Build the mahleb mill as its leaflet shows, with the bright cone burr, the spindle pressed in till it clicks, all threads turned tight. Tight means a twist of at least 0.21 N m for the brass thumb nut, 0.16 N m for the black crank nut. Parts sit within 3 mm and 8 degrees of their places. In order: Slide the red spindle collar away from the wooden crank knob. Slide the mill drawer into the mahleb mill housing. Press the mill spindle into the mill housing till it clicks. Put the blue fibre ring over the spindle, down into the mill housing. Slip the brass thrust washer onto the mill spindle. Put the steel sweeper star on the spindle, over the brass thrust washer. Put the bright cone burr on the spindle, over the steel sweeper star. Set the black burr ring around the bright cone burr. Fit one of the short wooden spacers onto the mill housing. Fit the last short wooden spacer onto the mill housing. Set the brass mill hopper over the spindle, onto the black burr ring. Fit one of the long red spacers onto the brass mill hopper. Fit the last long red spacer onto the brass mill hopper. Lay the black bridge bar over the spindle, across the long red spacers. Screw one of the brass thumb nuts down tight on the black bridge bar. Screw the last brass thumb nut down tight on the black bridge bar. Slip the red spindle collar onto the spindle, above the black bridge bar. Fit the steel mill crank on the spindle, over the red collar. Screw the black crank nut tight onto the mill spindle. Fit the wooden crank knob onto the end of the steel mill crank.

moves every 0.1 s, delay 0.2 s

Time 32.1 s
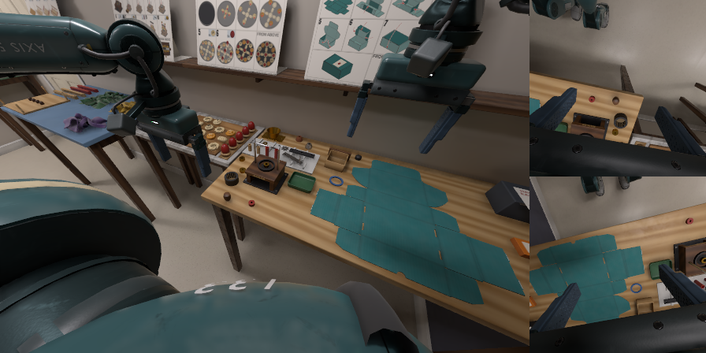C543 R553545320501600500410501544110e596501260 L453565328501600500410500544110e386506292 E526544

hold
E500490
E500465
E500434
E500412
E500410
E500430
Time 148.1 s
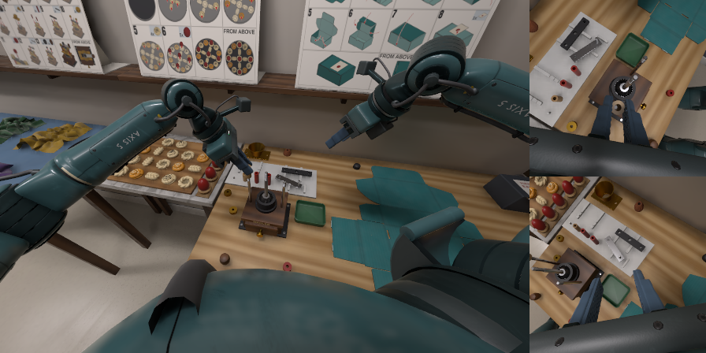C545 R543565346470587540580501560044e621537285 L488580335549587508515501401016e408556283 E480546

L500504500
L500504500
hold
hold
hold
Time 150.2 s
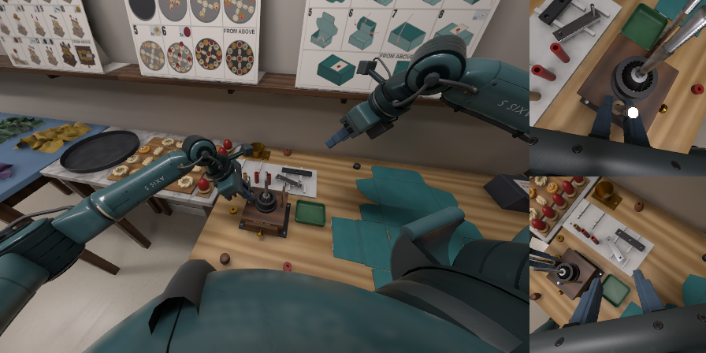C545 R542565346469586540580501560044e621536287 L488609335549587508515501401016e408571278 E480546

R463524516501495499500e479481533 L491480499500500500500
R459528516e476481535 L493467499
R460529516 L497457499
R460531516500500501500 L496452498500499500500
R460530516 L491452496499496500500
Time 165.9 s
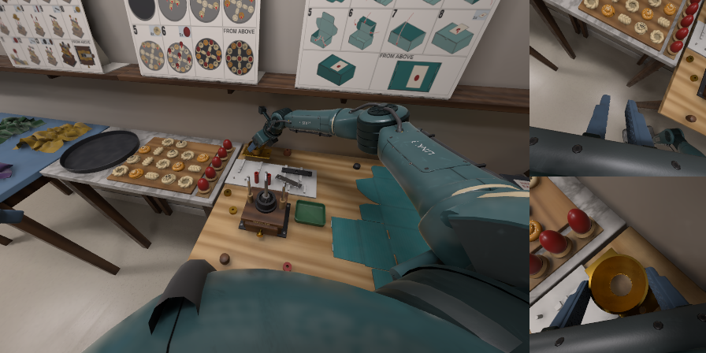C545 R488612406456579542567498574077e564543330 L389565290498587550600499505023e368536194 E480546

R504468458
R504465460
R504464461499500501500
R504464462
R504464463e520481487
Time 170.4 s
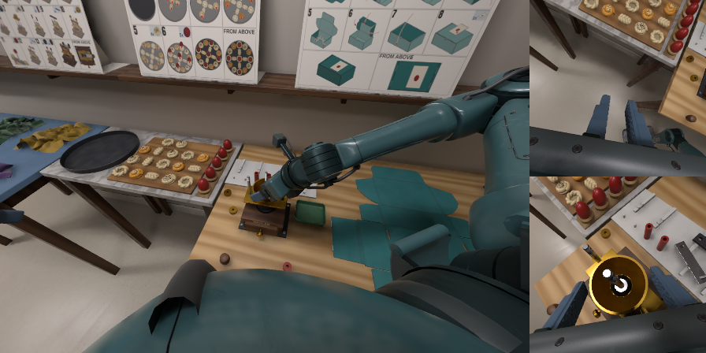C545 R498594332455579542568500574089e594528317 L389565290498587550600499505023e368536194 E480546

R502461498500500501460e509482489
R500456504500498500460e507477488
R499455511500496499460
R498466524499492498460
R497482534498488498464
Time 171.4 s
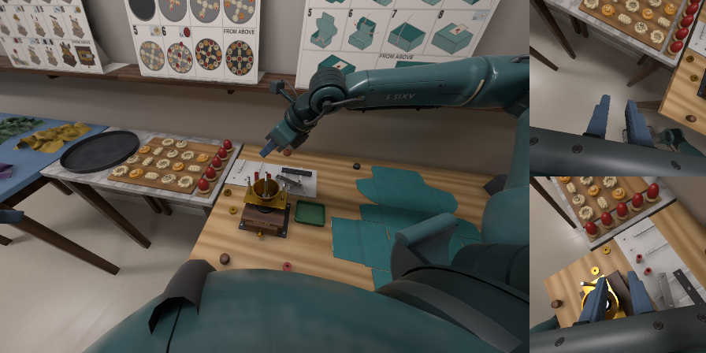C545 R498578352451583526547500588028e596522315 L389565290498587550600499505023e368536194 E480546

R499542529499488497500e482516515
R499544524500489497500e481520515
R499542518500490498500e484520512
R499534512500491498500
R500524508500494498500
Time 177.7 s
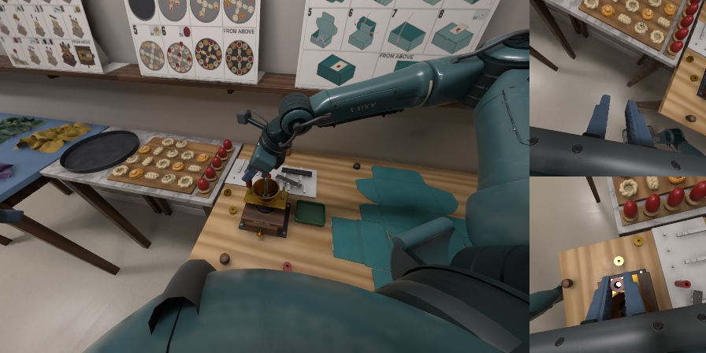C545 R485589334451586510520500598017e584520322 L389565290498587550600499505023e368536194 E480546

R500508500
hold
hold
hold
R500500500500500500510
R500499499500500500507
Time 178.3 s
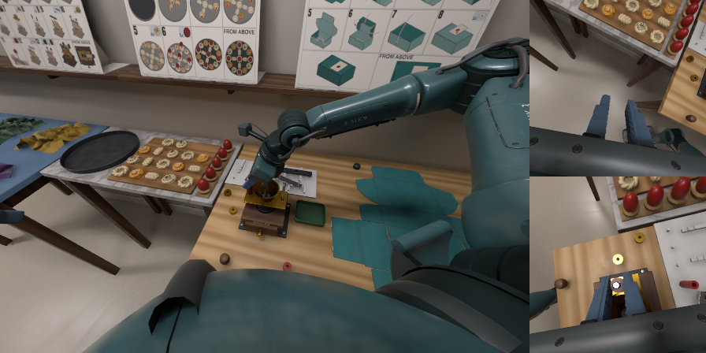C545 R485593334451586510520500598017e583522323 L389565290498587550600499505023e368536194 E480546

R503491498
R507481499
R509471504
R510467511500502500504
R516473523500505500500
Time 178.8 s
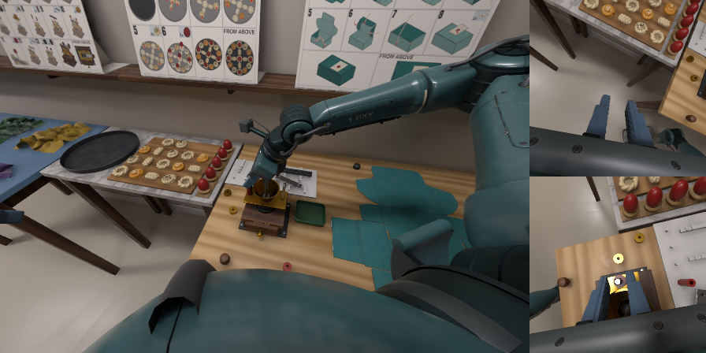C545 R487588334451587510520500598024e587520320 L389565290498587550600499505023e368536194 E480546

R523486534499507500500e516500490
R526507537499508500500
R524525535500509500500
R521536531500508500500
R520540528500508499500
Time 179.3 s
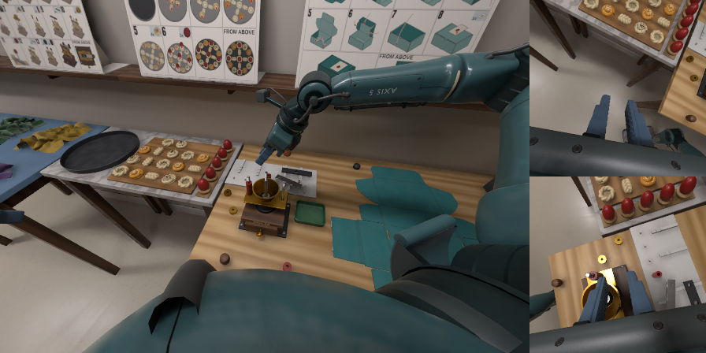C545 R497582349452586515531501595028e594522316 L389565290498587550600499505023e368536194 E480546

R518541524501508499500
R515540520501507500500e497512504
R511532515500506500500
R507522511500504500500
R504511506
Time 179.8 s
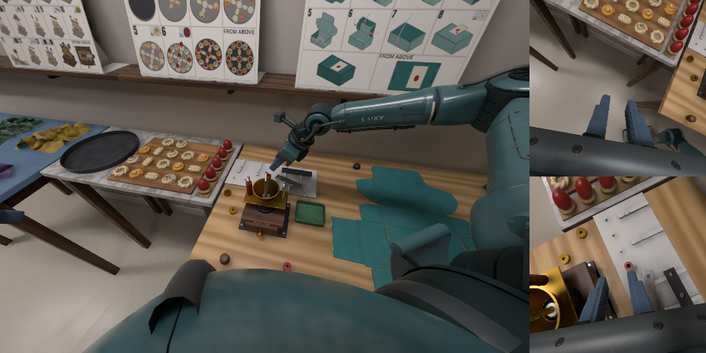C545 R506603362455587521544501590028e593529318 L389565290498587550600499505023e368536194 E480546

hold
hold
hold
hold
R495507502500501500500
R490515504
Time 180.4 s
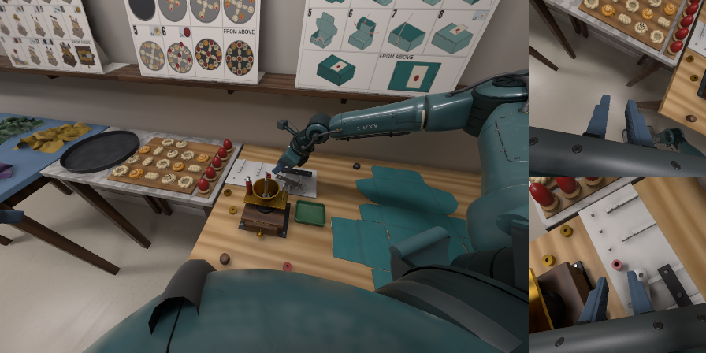C545 R508607364455587523546500589028e593530318 L389565290498587550600499505023e368536194 E480546

R488520504
R488519505
R490518505
R491516504
R493513503
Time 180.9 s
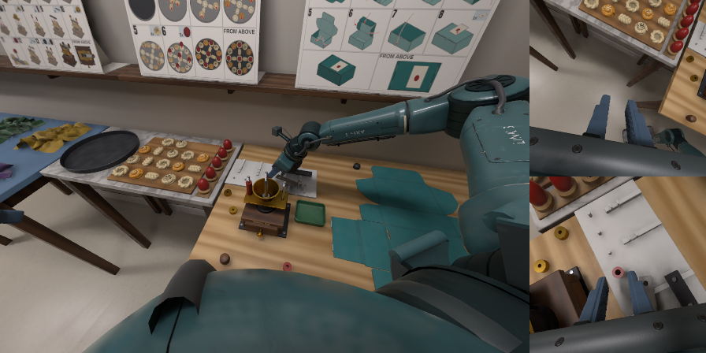C545 R502615366456587523547501588028e586534323 L389565290498587550600499505023e368536194 E480546

R495510503
R497506502
hold
hold
hold
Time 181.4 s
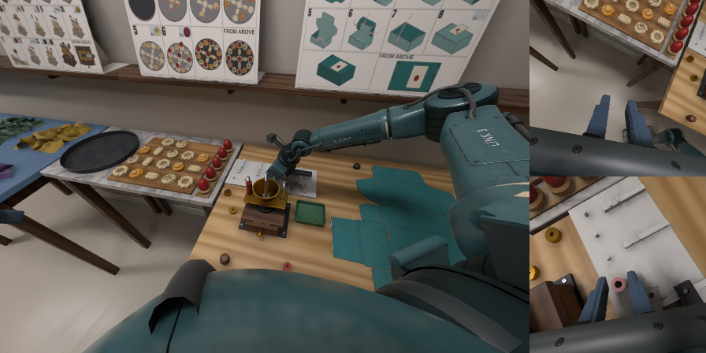C545 R500620368455587523547500588028e582536325 L389565290498587550600499505023e368536194 E480546

R500500500500500500472
hold
hold
hold
hold
hold
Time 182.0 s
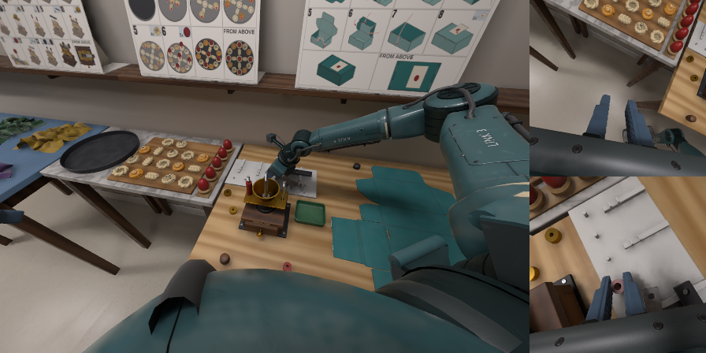C545 R500620368455586523547500588016e582536325 L389565290498587550600499505023e368536194 E480546

R500490500
R501480500e503488498
R504471497500499500500
R508468493500498500500
R515464487500496500500
R521462480500494500500
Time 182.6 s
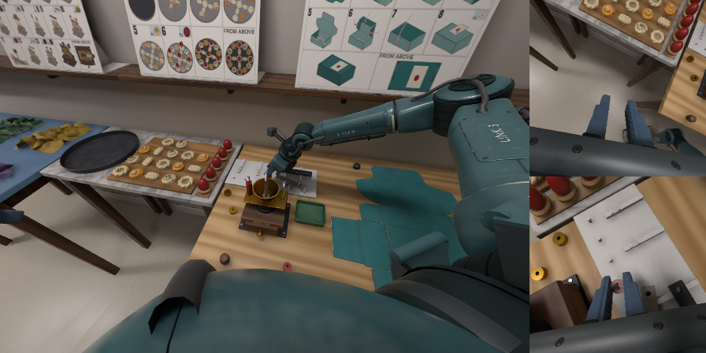C545 R501611367455586523546500589016e587531322 L389565290498587550600499505023e368536194 E480546

R523463474500493500500
R523466470500493500500
R524467468499494500500
R524467468499494500500
R523467467499493499500
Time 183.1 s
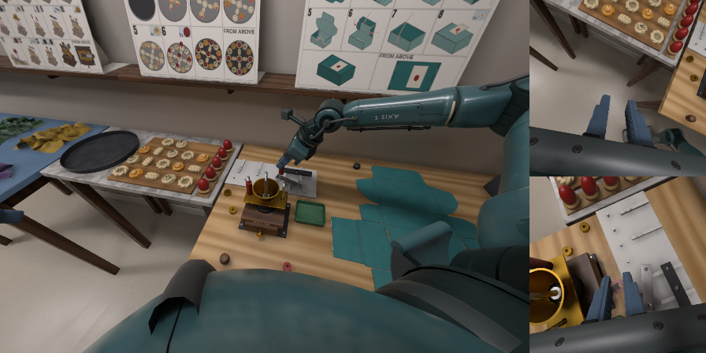C545 R512592354453586519536500593016e605528308 L389565290498587550600499505023e368536194 E480546

R519469466500493499500
R507473464500493500500
R494478463499493500500
R488485469499495500500e499493499
R488492478500497500500
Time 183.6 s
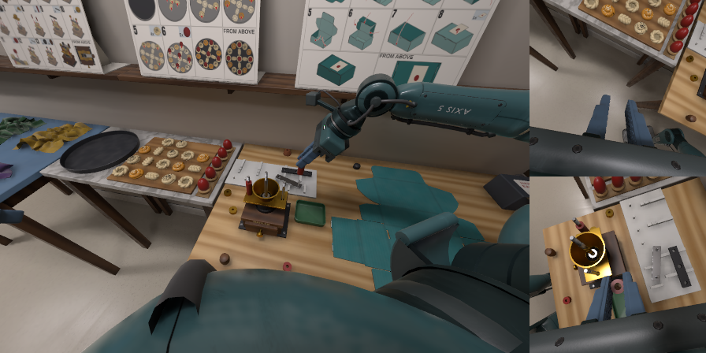C545 R520576336451586513525499597016e615530296 L389565290498587550600499505023e367536194 E480546

R493496489500498500500
R498499496
hold
hold
R492502502
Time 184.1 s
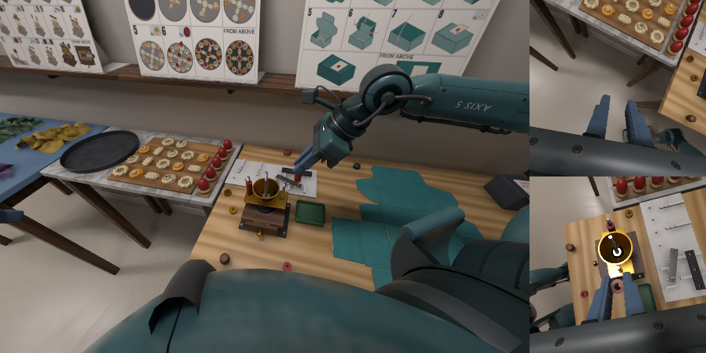C545 R517573328451587510520500598016e614528297 L389565290498587550600499505023e368536194 E480546

R485504504
R482505504
R483504503
R489506502
R496508501
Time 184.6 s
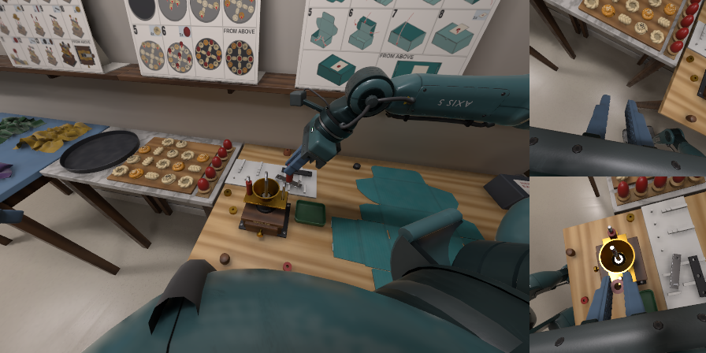C545 R510574329451587510520500598016e609525303 L389565290498587550600499505023e368537194 E480546

R500510500
R500509500
R500508500
hold
hold
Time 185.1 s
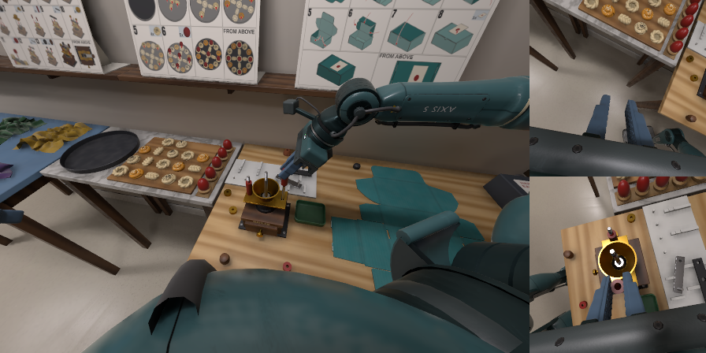C545 R509579330451587510521500598016e608525304 L390565290498587550600499505023e368537194 E480546

hold
R500511500
R499523500
R500530500
R500530500e498504504
R500525500
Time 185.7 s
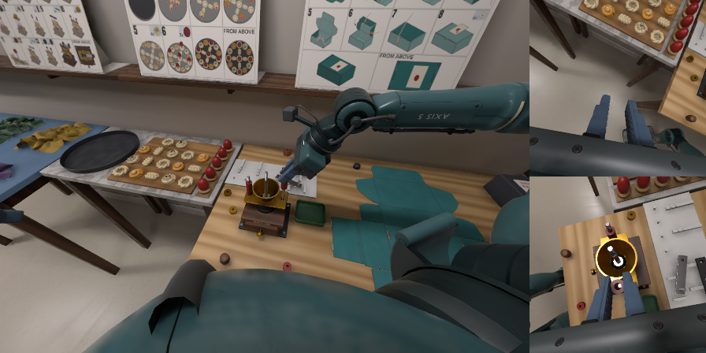C545 R509585330451587510520500598016e607528305 L389565290498587550600499505023e368536194 E480546

R500517500
R501509499
hold
R500500500
hold
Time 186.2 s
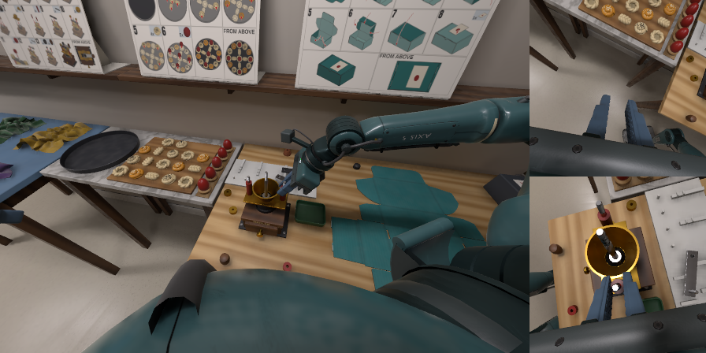C545 R509595329451587511520500598016e607529306 L389565290498587550600499505023e368536194 E480546

R500500500500500500510
R500500500500500500508
R500499500
R503491499
R507480498
R505468499500500499500
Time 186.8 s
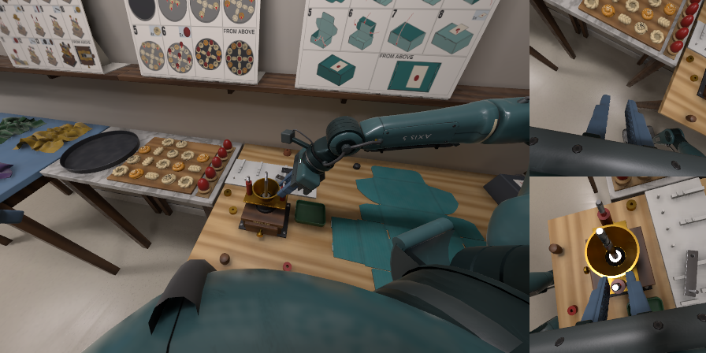C545 R509594329451587510521500598024e607529306 L389565290498587550600499505023e368536194 E480546

R500459501499500498500
R493454503498500493500e488475509
R490457506497501489511e475466517
R493482516497501487500
R499511528497500487500
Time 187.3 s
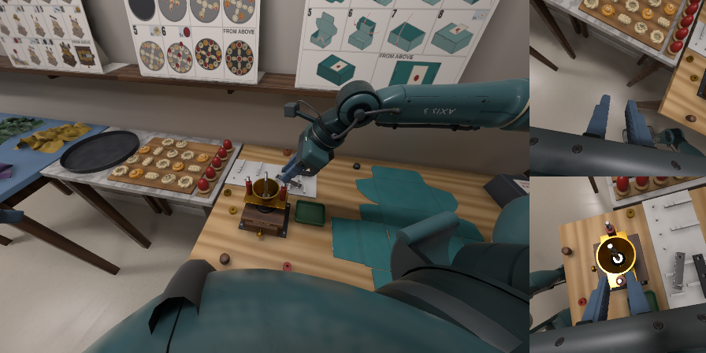C545 R509575330457590509521500598024e604520307 L389565290498587550600499505023e367537194 E480546

R504532535497500489500
R506540536498501490500
R506542534499501491500
R506542534499500491500e475507518
R506542535498500491500
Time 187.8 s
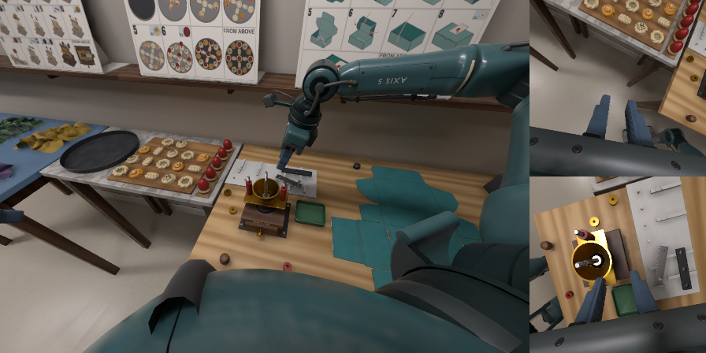C545 R510584345477597505522501597035e590519318 L389565290498587550600499505023e368537194 E480546

R507542535498500491500
R508542534499500491500 L500500500
R510541534499501492500
R518539533499501493500
R527535531500500495500
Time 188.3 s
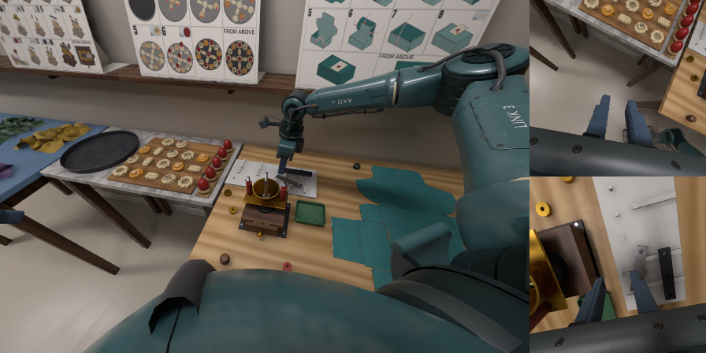C545 R513606364494600501522501597035e575527327 L389565290498587550600499505023e368536194 E480546

R535528527
R538522522501500499500
R533516517
R523511512e505505498
R511505506
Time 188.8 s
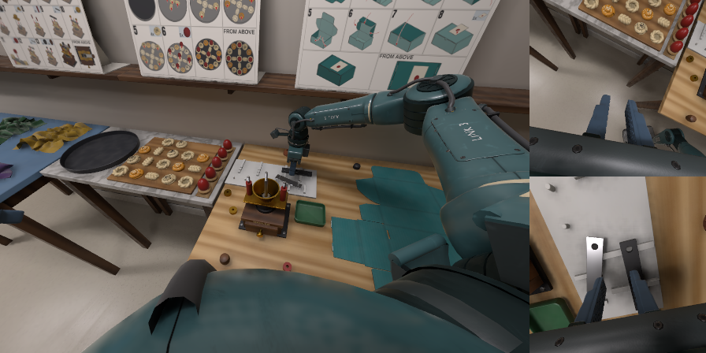C545 R528622378500600499523501597035e575536328 L389565290498587550600499505023e368536194 E480546

hold
R501500500
hold
R499501500
R495503502500499499500
R491505503500498499500
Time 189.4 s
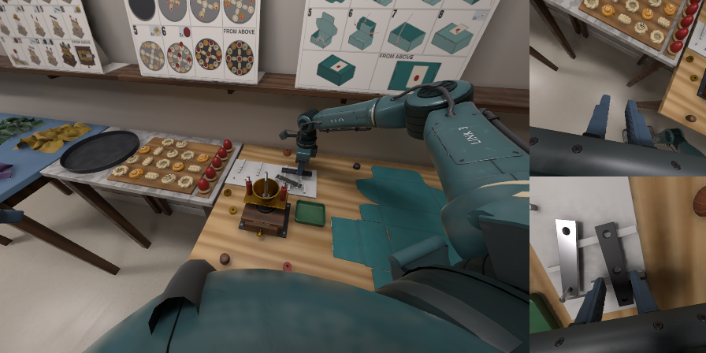C545 R533624380500600500523500597035e575537328 L389565290498587550600499505023e368537194 E480546

R489507503
R491508503
R494506501
hold
R500500500
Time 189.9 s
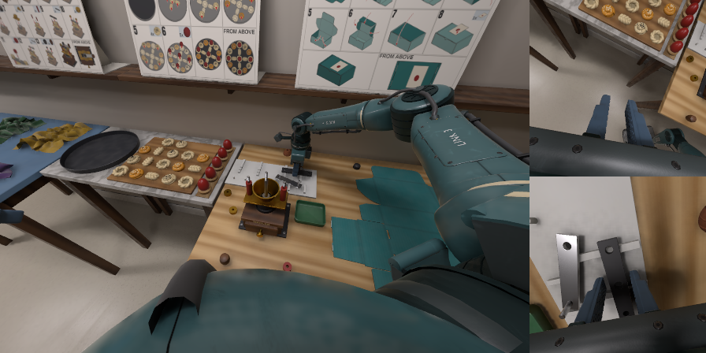C545 R528627382501600500521500598035e570539329 L390565290498587550600499505023e368536194 E480546

hold
hold
hold
R500500500500500500465
hold
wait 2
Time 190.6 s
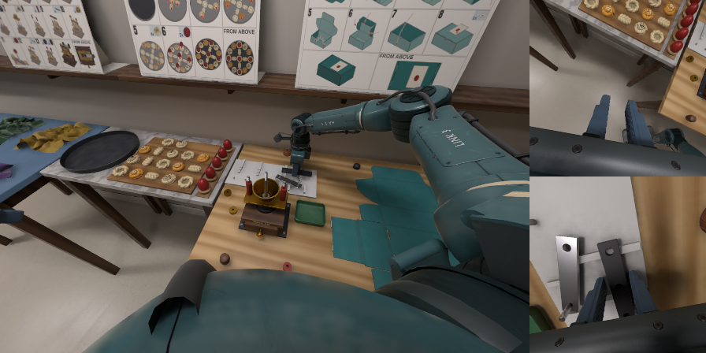C545 R528627382501600500521500598024e570539329 L390565290498587550600499505023e368537194 E480546

R500501500
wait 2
R500490497
R499479494
R497469488
R495464480
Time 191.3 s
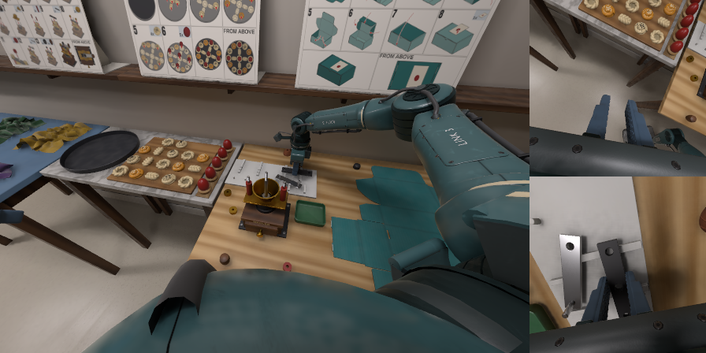C545 R528623380501600500521500598024e572536328 L389565290498587550600499505023e368536194 E480546

R494462477
R493462477e513476492
R489461475e508476493
R485459473
R481459472
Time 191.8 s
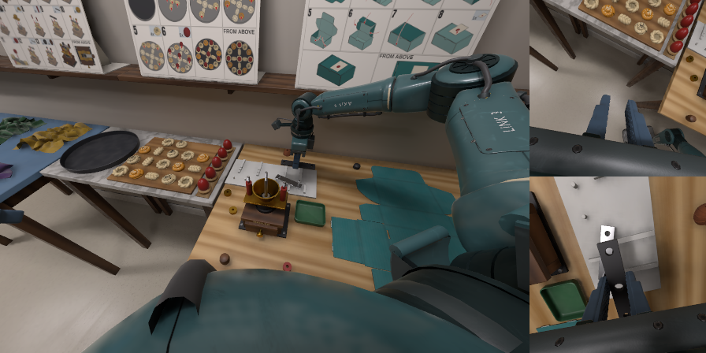C545 R525604369501600500521499598024e580524324 L389565290498587550600499505023e368537194 E480546

R480460470
R478464467
R477468465499499501500
R475471463e493481496
R475472462
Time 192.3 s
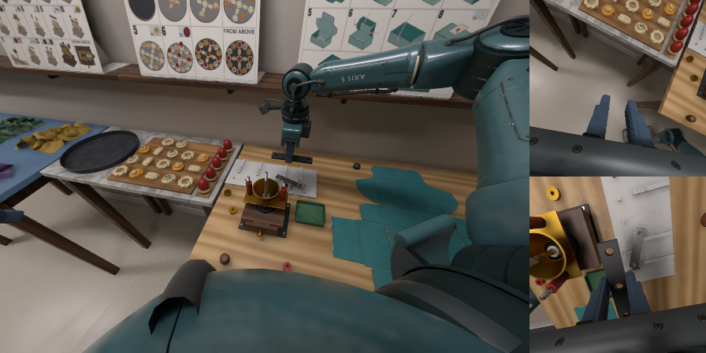C545 R514584352500600500521500598024e581514321 L389565290498587550600499505023e368537194 E480546

R474474461
R474477461
R475487461
R476499461
R480507469e481492502
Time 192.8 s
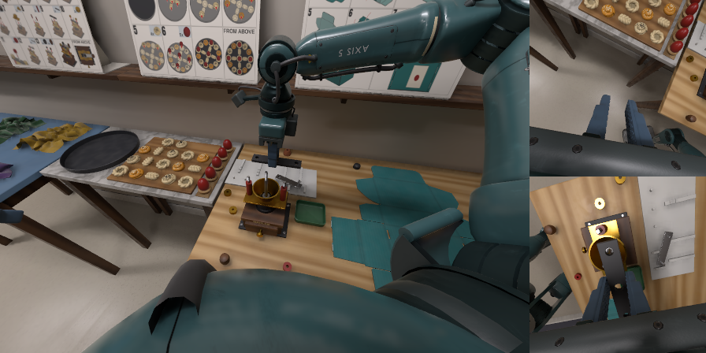C545 R501572331500600500521500598024e574505320 L390565290498587550600499505023e368537194 E480546

R486509479
R493506489
hold
hold
hold
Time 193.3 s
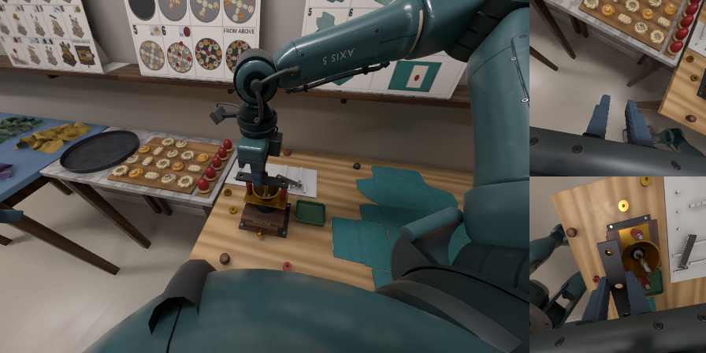C545 R495575321500600500521500598024e567503321 L390565290498587550600499505023e368537194 E480546

R502501510
R504502519
R505503524500500501500
R505503523
R505504517
R503507510
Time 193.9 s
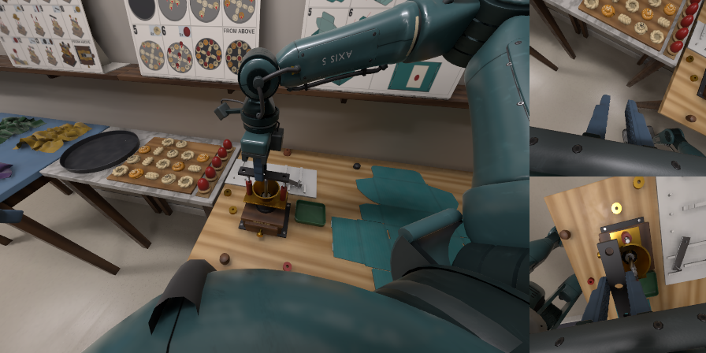C545 R496576329499600500521501598024e570506322 L390565290498587550600499505023e368537194 E480546

R501511504
R500513501
R499514500
R499514500
R500514499
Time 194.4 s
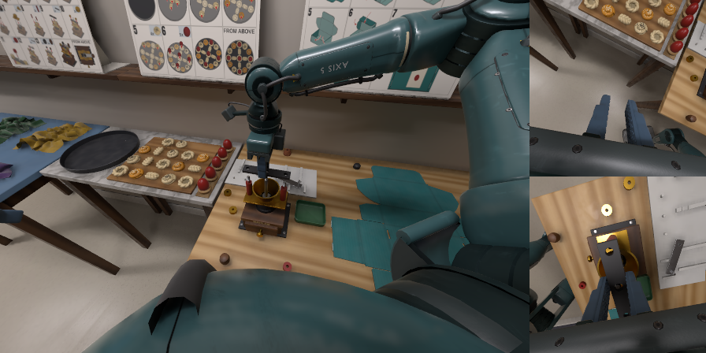C545 R497581333499600500521500598024e570509323 L389565290498587550600499505023e368537194 E480546

R501513499e498502502
R500508500
hold
R500500500
hold
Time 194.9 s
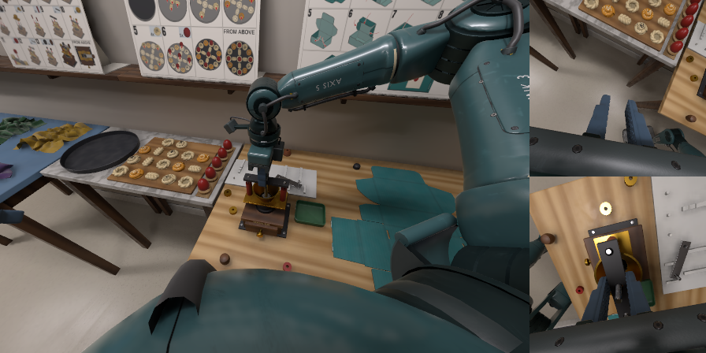C545 R497588332499600500521500598024e568511324 L389565290498587550600499505023e368537194 E480546

hold
R500502500
R500505500
R500507500
R500507500
R500505500
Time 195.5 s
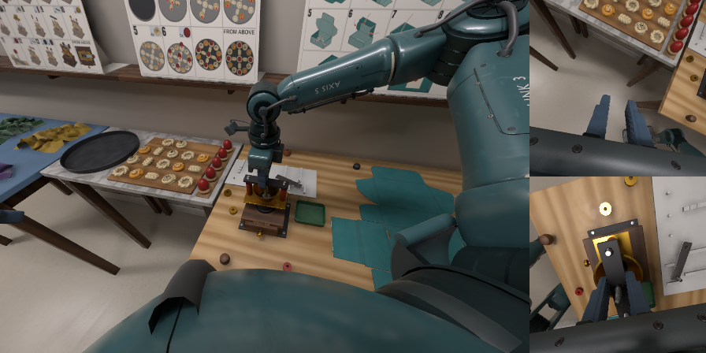C545 R497590332499600500521500598024e568512325 L389565290498587550600499505023e368536194 E480546

hold
hold
R501501500
R501498499
hold
R500499500
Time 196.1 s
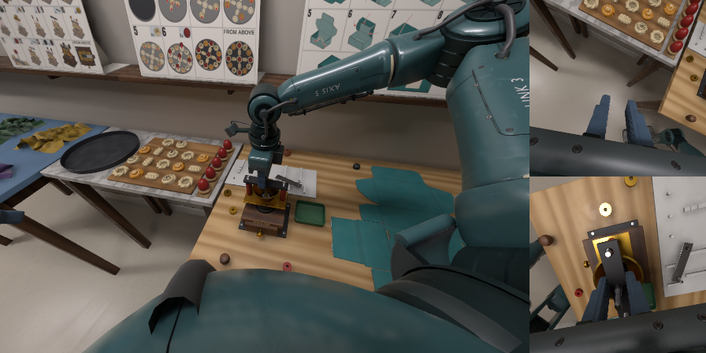C545 R497590332499600500521500598024e569512325 L390565290498587550600499505023e368536194 E480546

R500502500
R500504500
hold
hold
hold
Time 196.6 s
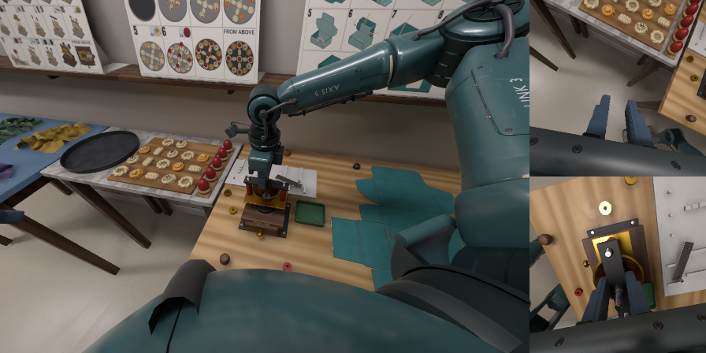C545 R497591332499600500521500598024e568512325 L389565290498587550600499505023e368536194 E480546

R500500500
R500501501
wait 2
R499501500500500501510 L507505507499497500517
R499498500500500501508 L515511515497495500500
R500490501 L523518523495493499500
R501479501 L528522528494491499500
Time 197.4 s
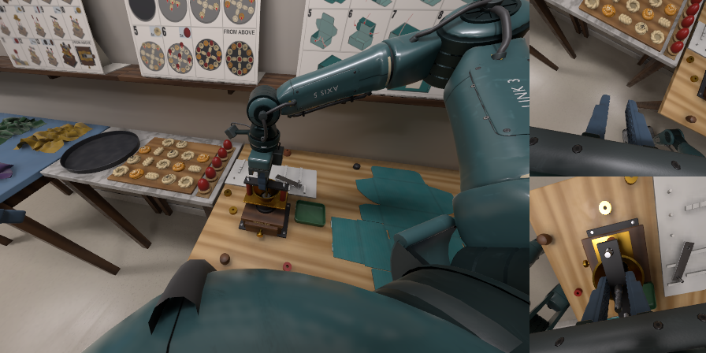C545 R497591332499600500520500598029e568512325 L392567292497587549600499507032e366540201 E480546

R502468501 L531524531493489499500
R505463502500502502500 L533525532493489499500e509523568
R516472505501508505500e527491486 L534525532494489499500
R527484507503513508500 L534524532494490499500
R532491508504515509500 L534524532493490498500
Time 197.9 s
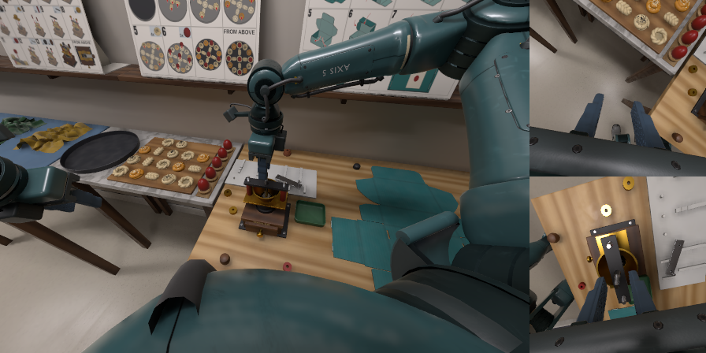C545 R499577333497600500523501597032e576507321 L408579308492593536597499525040e369554235 E480546

R533493509505515510500 L534525533493489497500
R532493510505514509500 L534525533494489497500
R532493510505514509500 L535524532494490497500
R533493510505515509500 L534524532494490497500
R533493510505515509500 L534525533495489496500
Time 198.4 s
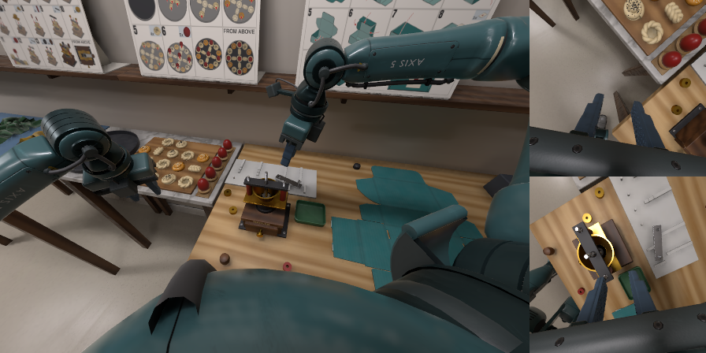C545 R515572338481597511548499588032e600514308 L426592325490597522590500544040e384561262 E480546

R533493510506515508500 L535525533495489496500
R533493510507515507500 L535524533495490496500
R533493510507514507500 L535524533495490495500
R531494510507513506500 L535524533495490495500
R524495508505511505500 L533524533496490495500
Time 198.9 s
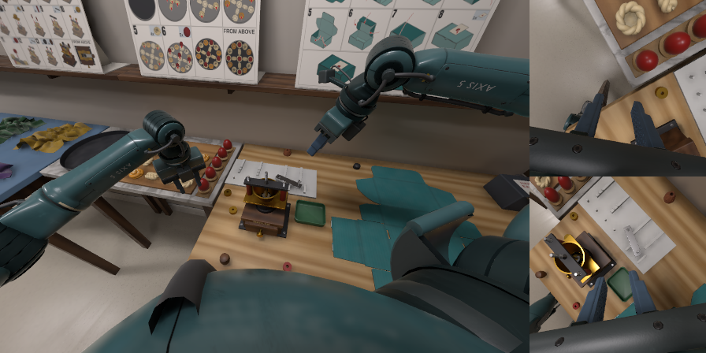C545 R533568343471591529570500571032e617529292 L445606342493599509580500560040e407565279 E480546

R517496505504508503500 L531522531496490495500
R509498502 L524517524497492496500
L516511516499495497500
R500500500500500500500 L507505509
R499500500
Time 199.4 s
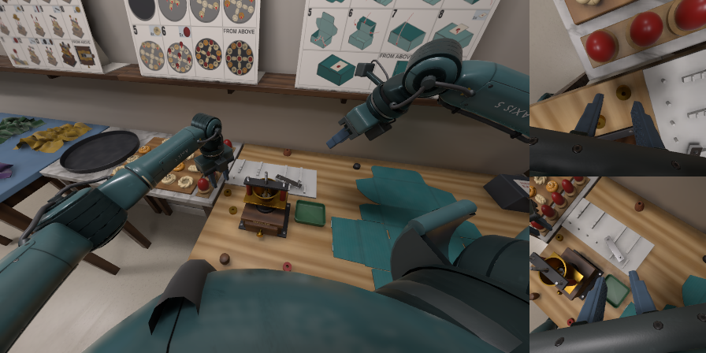C545 R543566346470587540580500560032e621536285 L461617357499600500568501573040e430562289 E480546

L500500501
hold
L500502500500500500500
L500511497
L501522495
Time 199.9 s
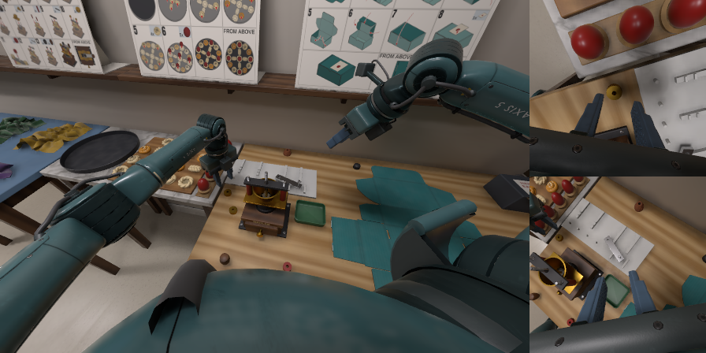C545 R543566346470587540580500560032e621536285 L462618358500600500568500574040e431562289 E480546

L501527495
L501525497
L501521498
L500517499
L500509500
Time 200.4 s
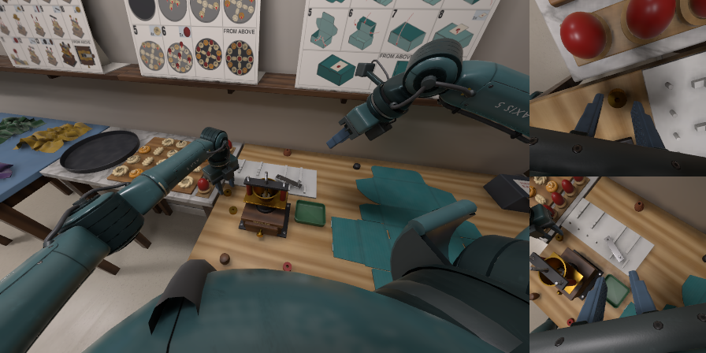C545 R543566346470587540580500560032e621536285 L462629356500600500568500574040e433567287 E480546

hold
hold
L500500500
L500500500500500500460
hold
L499500500
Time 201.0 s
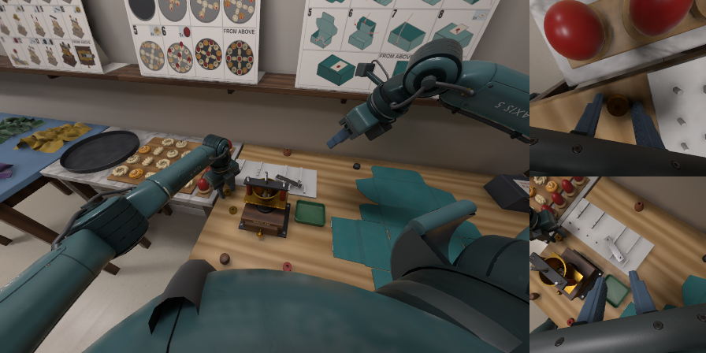C545 R543566346470587540580500560032e621536285 L462632356500600500568500574040e433568287 E480546

hold
hold
hold
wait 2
L500489500
L501476499500499500500
